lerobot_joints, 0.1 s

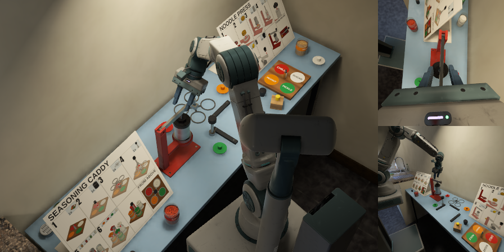R joints 15 29 -6 101 31 65 32, 540 -75 277, 0 45 -89, 94 30 15, 39. Torso joints 567. Base. Camera -374 612 1586, 49 -38 -78, -64 -77 -3
{"j1.pos": 15.3, "j2.pos": 29.3, "j3.pos": -6.4, "j4.pos": 100.5, "j5.pos": 31.2, "j6.pos": 64.7, "j7.pos": 32.3, "grip.pos": 35, "t1.pos": 567.1, "forward.pos": 0.0, "left.pos": 0.0, "turn_left.pos": 0.0}

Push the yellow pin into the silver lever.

{"j1.pos": 15.7, "j2.pos": 24.4, "j3.pos": -6.8, "j4.pos": 105.3, "j5.pos": 26.4, "j6.pos": 52.8, "j7.pos": 20.6, "grip.pos": 35, "t1.pos": 567.0, "forward.pos": 0.0, "left.pos": 0.0, "turn_left.pos": 0.0}
